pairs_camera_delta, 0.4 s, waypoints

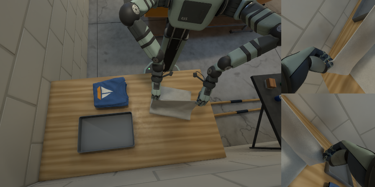R 96 21 853, -5 50 86, -6 86 -50, 0, tips 13 38 102, 18 43 104, 3 47 106, -10 42 102. L 348 49 835, -7 49 87, 23 -84 49, 0, tips 13 -38 101, 18 -49 104, 3 -50 104, -11 -47 102. Base. Camera 982, 3 -35 -94

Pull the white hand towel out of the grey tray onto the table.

R: position x=+4 y=-18 z=+39 rotation rx=-3.6 ry=-0.7 rz=+0.2 thumb thumb_x=+2 thumb_y=+9 thumb_z=-4 index index_x=-1 index_y=-5 index_z=-2 middle middle_x=+1 middle_y=-4 middle_z=-2 ring ring_x=+0 ring_y=+0 ring_z=+0 | L: position x=+6 y=-18 z=+41 rotation rx=-3.6 ry=-0.5 rz=-0.4 thumb thumb_x=+2 thumb_y=-8 thumb_z=-3 index index_x=-1 index_y=+8 index_z=-3 middle middle_x=+0 middle_y=+1 middle_z=+0 ring ring_x=+0 ring_y=+0 ring_z=+0 | base forward=+0 left=+0 turn_left=+0.0
